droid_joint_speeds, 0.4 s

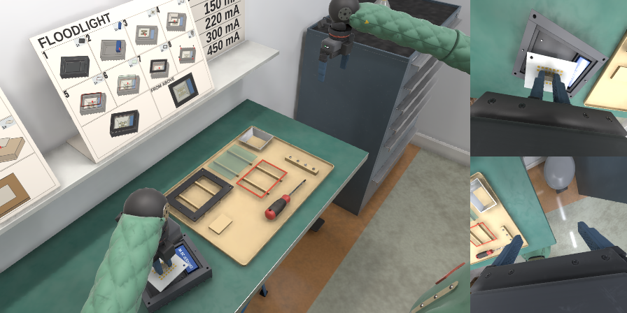R joints 106 60 -85 98 -79 107 -140, 758 -409 234, 0 0 -100, 0 -100 0, 110. L joints 93 72 -82 122 96 -98 58, 621 384 83, 0 0 -100, 12 -99 0, 17. Torso joints 457. Camera 149 557 863, 56 -48 -68, -67 -75 -2

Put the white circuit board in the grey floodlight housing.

[0.00, 0.00, 0.00, 0.00, 0.00, 0.00, 0.00, 0.00, -0.06, 0.18, 0.02, -0.01, -0.05, 0.02, -0.22, 0.90, 0.002]
